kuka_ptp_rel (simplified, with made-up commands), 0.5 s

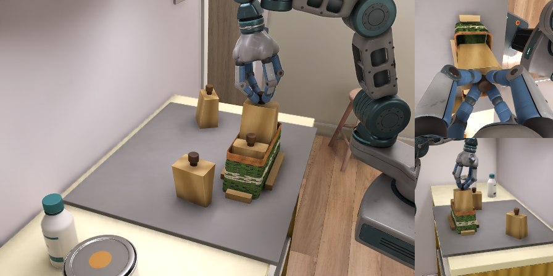R joints 13 -56 12 75 23 106 -134, 454 177 222, -22 -6 -97, -88 44 17, 18, tips 0 -19 157, 18 0 157, 0 18 157, -18 0 157. Torso joints 592. Camera -22 950 617, 56 -66 -50, -76 -65 1

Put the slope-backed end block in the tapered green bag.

PTP_REL {A1 4.98, A2 -4.84, A3 2.69, A4 4.86, A5 14.40, A6 -5.82, A7 -14.95}
GRIP(3.2)
